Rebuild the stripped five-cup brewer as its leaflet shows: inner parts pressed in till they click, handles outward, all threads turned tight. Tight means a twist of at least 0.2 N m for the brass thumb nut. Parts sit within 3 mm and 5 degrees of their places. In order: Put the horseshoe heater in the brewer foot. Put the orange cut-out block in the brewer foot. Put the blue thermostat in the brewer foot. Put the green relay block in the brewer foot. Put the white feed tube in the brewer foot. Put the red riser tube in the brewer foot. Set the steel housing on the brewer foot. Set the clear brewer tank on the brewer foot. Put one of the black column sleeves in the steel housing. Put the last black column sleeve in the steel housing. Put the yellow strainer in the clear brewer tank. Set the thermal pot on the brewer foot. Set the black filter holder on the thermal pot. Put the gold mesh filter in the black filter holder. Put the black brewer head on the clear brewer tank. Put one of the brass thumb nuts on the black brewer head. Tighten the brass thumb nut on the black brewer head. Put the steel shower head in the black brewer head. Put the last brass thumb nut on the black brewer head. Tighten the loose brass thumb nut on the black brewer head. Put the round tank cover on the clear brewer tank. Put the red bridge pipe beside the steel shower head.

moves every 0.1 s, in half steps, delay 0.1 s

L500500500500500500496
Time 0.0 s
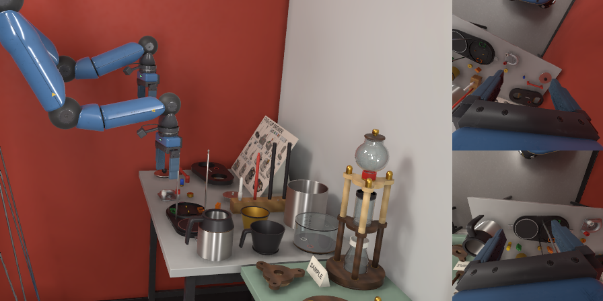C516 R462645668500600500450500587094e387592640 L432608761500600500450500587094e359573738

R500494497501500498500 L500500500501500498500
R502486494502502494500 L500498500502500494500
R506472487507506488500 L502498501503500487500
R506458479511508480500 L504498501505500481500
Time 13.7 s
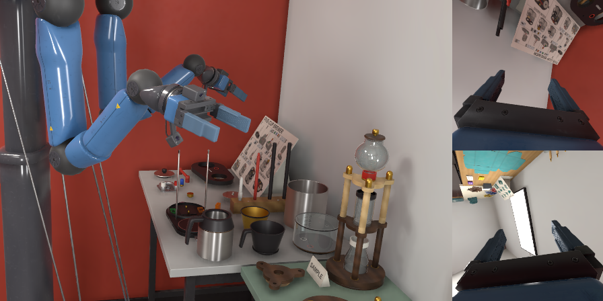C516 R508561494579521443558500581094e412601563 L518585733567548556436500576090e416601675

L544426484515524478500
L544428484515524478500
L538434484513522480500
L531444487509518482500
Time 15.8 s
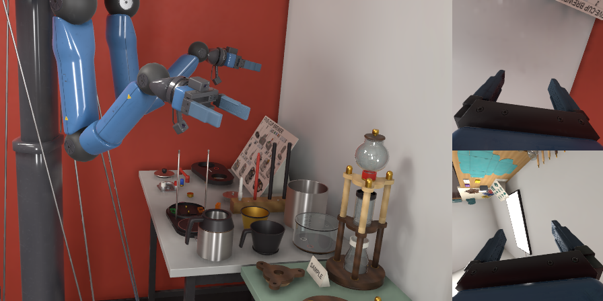C516 R510561525580521443558500581094e413601591 L533562758589521541458499591090e425601707

B496555500
B496555500
B496554501
B496553501
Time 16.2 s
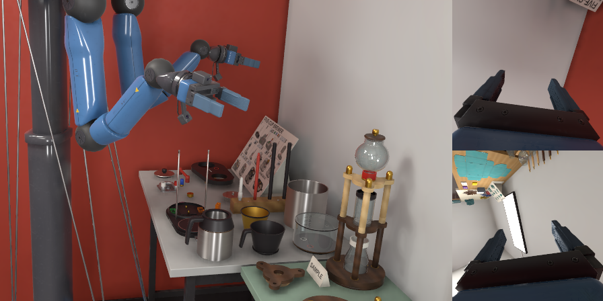C516 R510561550580521443558500581094e414601615 L533562783589521541458500591090e425601731

B497550501
B497546500
B497542500
B498538500
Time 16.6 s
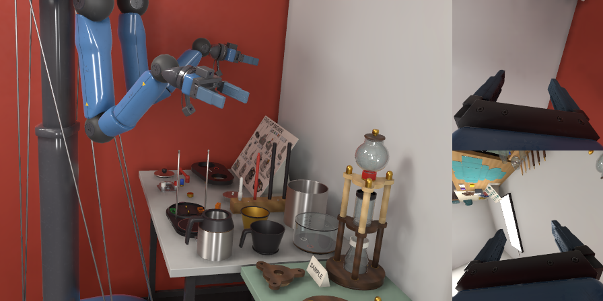C516 R511561572580521443558500582094e415601638 L534562805589521541458500591090e426601753

B498532501
B498525501
B498519500
B499512500
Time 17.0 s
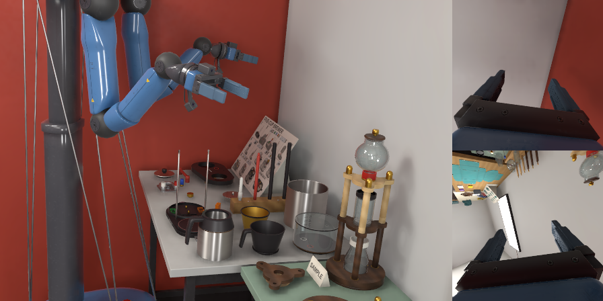C516 R512561586580521443558500582094e415601653 L534562819589521541458500591090e426601768

hold
hold
hold
hold
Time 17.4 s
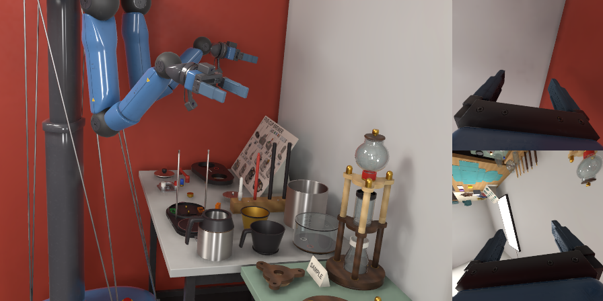C516 R512561587580521444558500582094e415601656 L534562820589521541458500591090e426601771

hold
hold
L499508494499504502500
L496518479498508506500
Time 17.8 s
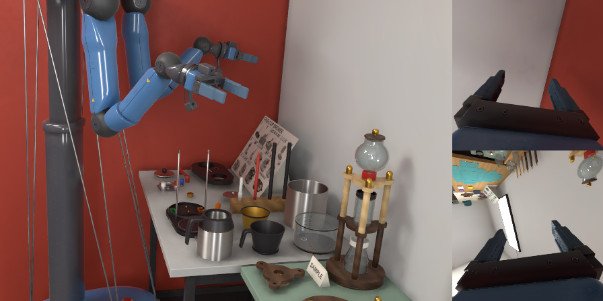C516 R512561587580521444558500582094e415601655 L534562820589521541458500591090e426601771

L495530458496512512500
L495542439493518515500
L494556428493524518500
L493564420494528521500
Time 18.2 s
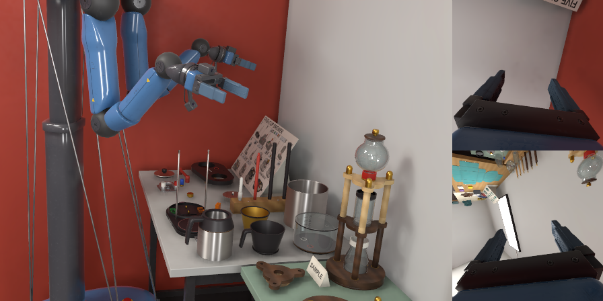C516 R512561587580521444558500582094e415601656 L533568812590529532466499594090e422601769

L491568418494530523500
L489568417496530525500
L489568417497528526500
L487568418497528526500
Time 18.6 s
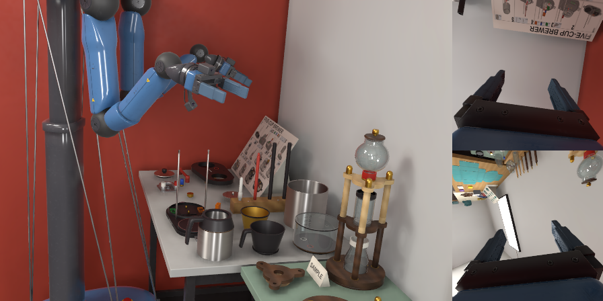C516 R512561587580521444558500582094e415601656 L531585792588547509490499600090e416601767

L482568424498530524500
L474570430501530524500
L462576442503530525500
L454578452503528525500
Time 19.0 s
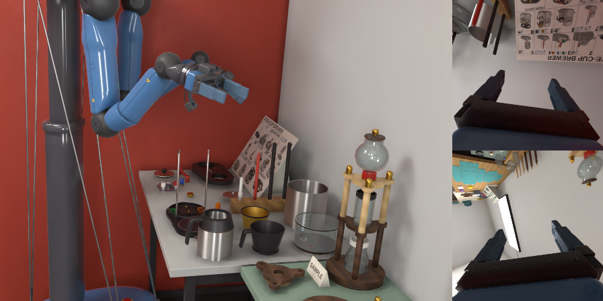C516 R512562587580521444558500582094e415601656 L526600775577563491512499599090e412601766

L447580460504528524500
L445580463505528522500
L441582465507530523500
L441580465510530523500
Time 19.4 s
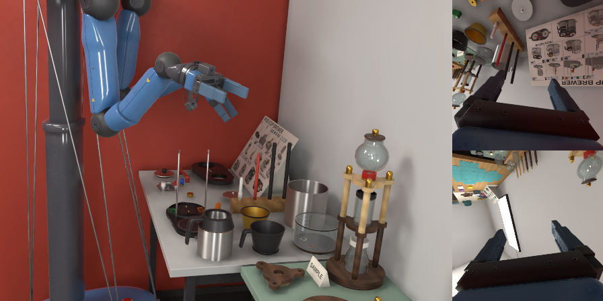C516 R512561587580521444558500582094e415601656 L514618766561576479534499594090e405600765

L442580467510528523500
L443580469511528522500
L439578477512528520500
L434574486514528521500
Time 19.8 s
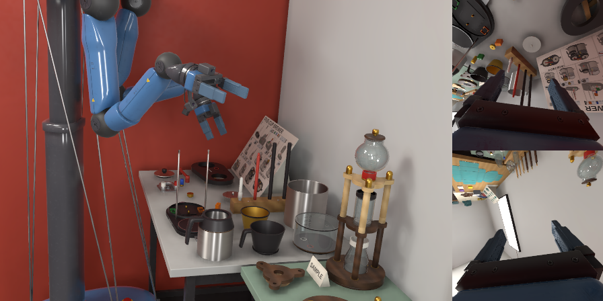C516 R512561587580521444558500582094e415601656 L501636759542587474554499584090e399599765

L430570501515528520500
L426568512515528520500
L423564523516528518500
L422562527517528517500
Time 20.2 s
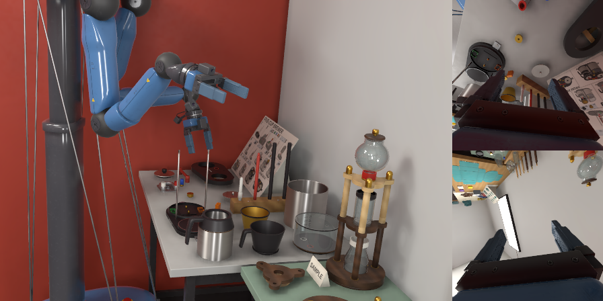C516 R512561587580521444558500582094e415601656 L485652760523595477571500571090e393597765

L422562530519528515500
L424562531519528515500
L424560531520528513500
L428562529521526512500
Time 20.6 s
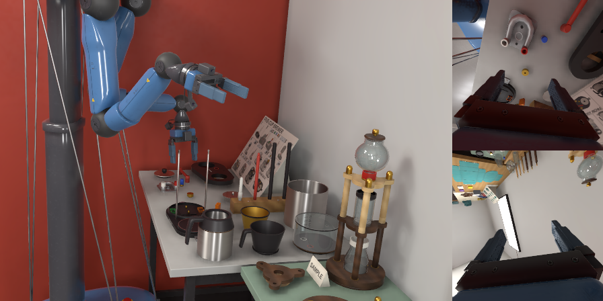C516 R512561587580521444558500582094e415601656 L468666767508599487585500553090e386595763

L439564525518522509500
L453564521514518508500
L472560513509512505500
L487552507
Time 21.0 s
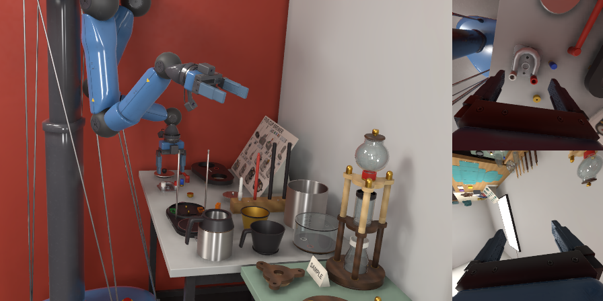C516 R512561587580521444558500582094e415601656 L456680772500600499592500539090e382593762

L495538503503502500500
L500524500
L501510498
hold
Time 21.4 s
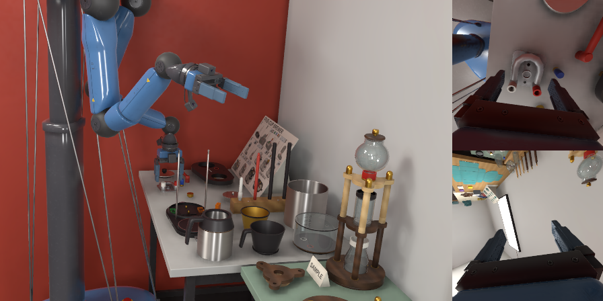C516 R512561587580521444558500582094e415601656 L455688773500600500593500538090e383594763

hold
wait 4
L498504499
L498510499
L500516497
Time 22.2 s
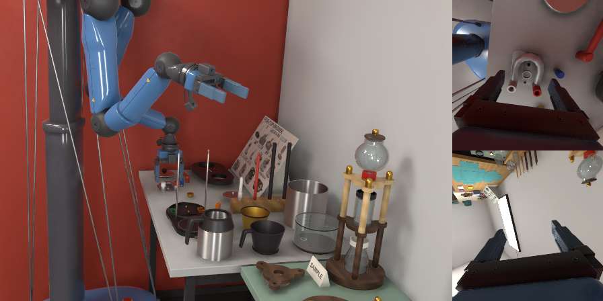C516 R512561587580521444558500582094e415601656 L455688772500600500593500538090e384594763

L500522497499500502500
L500524500
L500522500
L498516499
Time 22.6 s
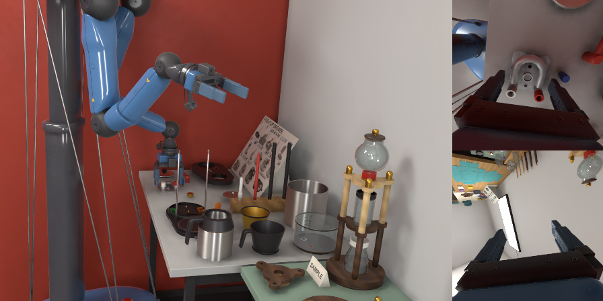C516 R512561587580521444558500582094e415601656 L455693772500600500593500538090e386595763

L500512500
hold
hold
L500498500500500500460
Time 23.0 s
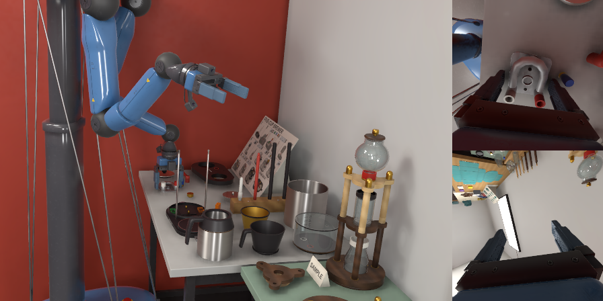C516 R512561587580521444558500582094e415601656 L455695772500600500593500538090e387595764

L500500500500500500460
L500500500500500500460
hold
L500500500500500500460
L500500500500500500490
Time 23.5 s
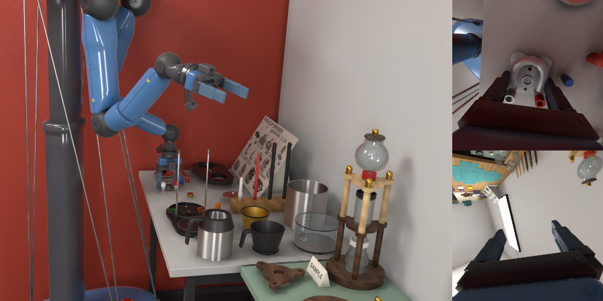C516 R512561587580521444558500582094e415601656 L455695772500600500593500538071e387595764

L498500499500500500490
L498500499500500500490
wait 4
L503492497
L505484491500502500500
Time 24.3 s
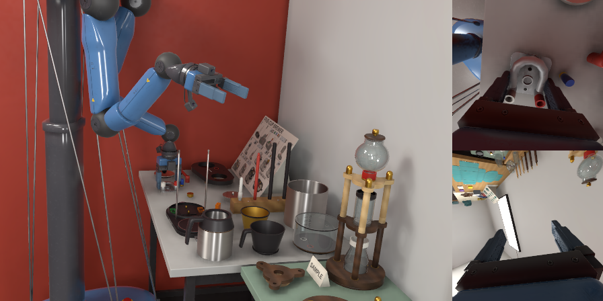C516 R512561587580521444558500582094e415601656 L455695772500600500593500538071e387595764

L510474475
L517464457500502500500
L524462435500504500500
L531464420498504499500
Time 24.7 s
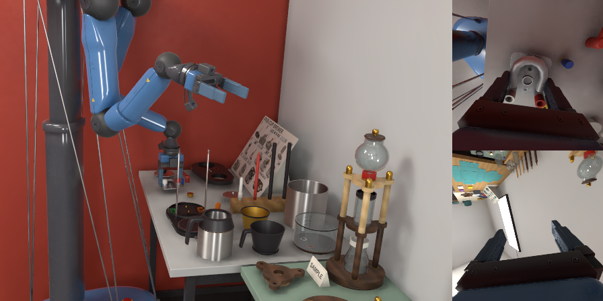C516 R512561587580521444558500582094e415601656 L457689765500600500593500536071e386595769

L536472411498504499500
L537480406499506502500
L536488404499506502500
L538494402499504502500
